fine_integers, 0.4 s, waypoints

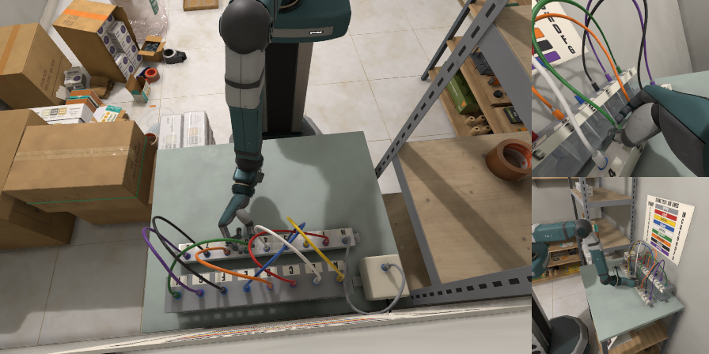R 712 -90 57, 83 44 -34, 46 -89 0, 8, tips 15 31 124, 15 63 125, 6 44 74. Base. Camera 884 -10 827, -44 -3 -90, -1 100 -3
71231,-9015,5719,-23007,-5674,-16126,769,1488,3057,12401,1531,6288,12526,640,4364,7411,0,0,0

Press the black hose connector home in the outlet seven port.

67262,-9370,6861,-23024,-5657,-16136,778,1539,3001,12411,1539,6386,12546,635,4369,7430,-1,-2,-1
